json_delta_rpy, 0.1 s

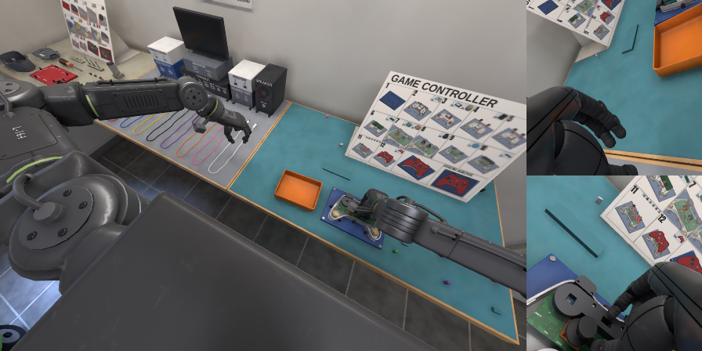R 432 -138 49, 1 0 -100, 100 0 1, 14, tips 12 21 105, 13 58 106, 6 36 62, -8 34 55, -18 33 50. L 430 304 122, 0 0 -100, -64 77 0, 25, tips 12 -20 105, 20 -58 105, 5 -58 105, -8 -34 55, -18 -33 50. Base. Head 29 59. Camera 112 34 566, 45 25 -85, 48 -88 0

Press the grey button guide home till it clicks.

{"right": {"position": {"x": 0.3, "y": 0.0, "z": 10.5}}, "left": {"position": {"x": 0.3, "y": 0.0, "z": -0.1}}}
